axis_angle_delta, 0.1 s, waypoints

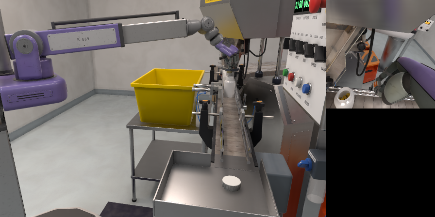R 866 -264 177, 31 16 -94, 44 -90 -1, 1, tips 15 42 121, 21 66 123, 4 51 122, -12 54 119, -27 56 107. Camera -88 -1136 373, 52 80 -31, 84 -54 0

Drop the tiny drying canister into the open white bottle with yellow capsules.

position: 1.6 1.3 0.2; rotation: -0.35 -0.87 -0.35 2.8; gripper: 0.0; thumb: 0.3 0.5 -0.2; index: 0.0 -0.7 -0.2; middle: 0.1 0.0 0.0; ring: 0.0 0.1 0.0; little: 0.0 0.1 0.0
